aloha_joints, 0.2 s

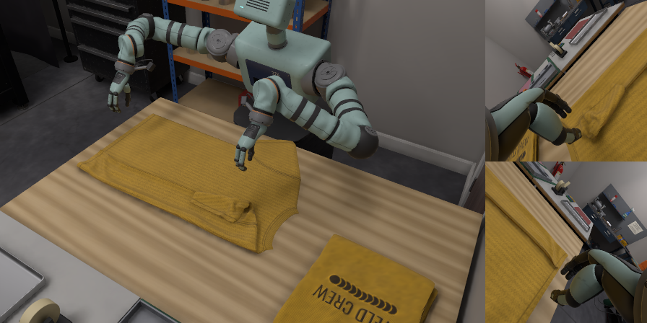R joints 66 93 -32 116 103 -83 64, 553 -321 132, 0 0 -100, 99 11 0, 30, tips 13 18 104, 17 61 105, 3 61 105. L joints 83 65 -34 117 108 -129 111, 560 201 163, 0 0 -100, -99 -11 0, 30, tips 12 -18 105, 18 -61 105, 3 -61 105. Torso joints 117. Base. Camera 1285 730 923, -61 -46 -65, -60 80 1
[1.449, 1.133, -0.589, 2.048, 1.885, -2.247, 1.941, 0.37, 0.012, -0.018, 0.105, 0.018, -0.061, 0.105, 0.003, -0.061, 0.105, 1.158, 1.624, -0.560, 2.023, 1.790, -1.443, 1.108, 0.38, 0.013, 0.018, 0.104, 0.017, 0.061, 0.105, 0.003, 0.061, 0.105, 0.117, 0.000, 0.000, 0.000]

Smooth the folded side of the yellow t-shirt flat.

[1.447, 1.102, -0.580, 2.001, 1.853, -2.245, 1.902, 0.37, 0.012, -0.018, 0.105, 0.018, -0.061, 0.105, 0.003, -0.062, 0.105, 1.158, 1.625, -0.559, 2.024, 1.791, -1.443, 1.109, 0.38, 0.013, 0.018, 0.104, 0.017, 0.061, 0.105, 0.003, 0.062, 0.105, 0.116, -0.011, 0.000, 0.000]
